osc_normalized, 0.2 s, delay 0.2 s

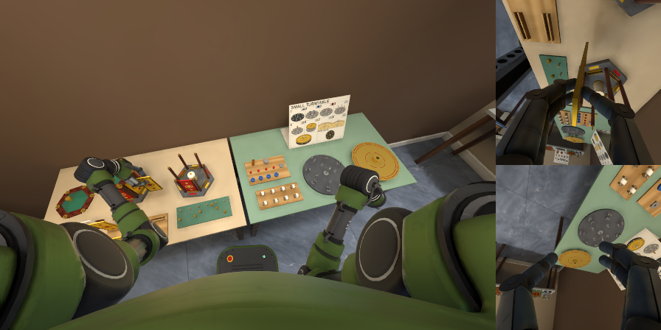R 314 -452 1160, 30 -30 -91, 70 71 0, 61, tips 0 -40 145, 12 38 147, -12 38 147. L 483 480 1045, -7 -34 -94, 99 11 -11, 1, tips 0 11 145, 12 -8 146, -12 -8 147. Base. Head -3 60. Camera 99 -2 1823, 50 -3 -87, -5 -100 0

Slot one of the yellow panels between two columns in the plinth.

[0.000, 0.000, 0.000, 0.000, 0.000, 0.000, 0.03, 0.000, 0.000, 0.000, 0.000, 0.000, 0.000, 0.000, 0.000, 0.000, 0.284, -0.059, -0.002, 0.010, -0.010, -0.020, 1.00, 0.000, 0.000, 0.000, 0.000, 0.000, 0.000, 0.000, 0.000, 0.000, 0.000, 0.000, 0.000, 0.000, 0.000]
